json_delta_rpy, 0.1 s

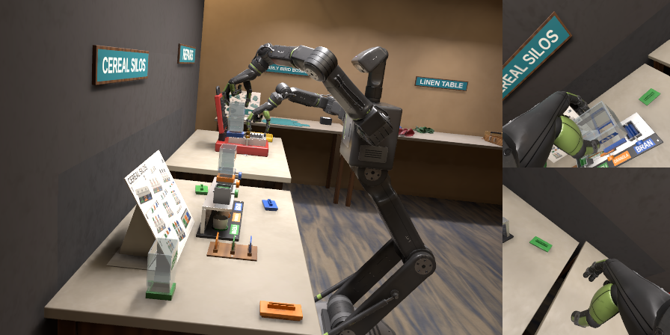R 471 -401 292, -1 -1 -100, 100 1 -1, 67, tips 15 5 124, 24 88 125, 6 88 125, -10 40 66, -21 39 59. L 551 60 448, -1 -1 -100, -100 -3 1, 53, tips 15 -12 125, 24 -80 126, 7 -80 125, -10 -43 56, -22 -41 51. Base. Camera 409 1847 605, 3 -97 -22, -99 -6 10

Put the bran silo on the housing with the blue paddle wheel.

{"left": {"position": {"x": 3.0, "y": -9.2, "z": -25.7}, "grip": 0.40}}
